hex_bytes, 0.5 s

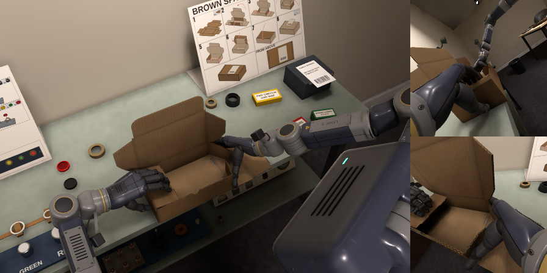R 11 931 684, -62 67 -40, -54 0 84, 96, tips 10 -32 110, 21 128 109, 4 119 117, -13 119 114, -28 116 93. L -141 907 572, 60 74 31, -66 67 -34, 66, tips 14 -1 124, 21 -82 125, 4 -82 125, -13 -82 121, -27 -83 109. Base. Camera 1758, -2 76 65, 100 2 0

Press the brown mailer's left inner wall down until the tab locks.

8008008008008008000097EF7EA7EF8008008008008008008008008008008008008038538405AC82A82E66E8008008007FF81180080183B8008018648017F9864800800800800
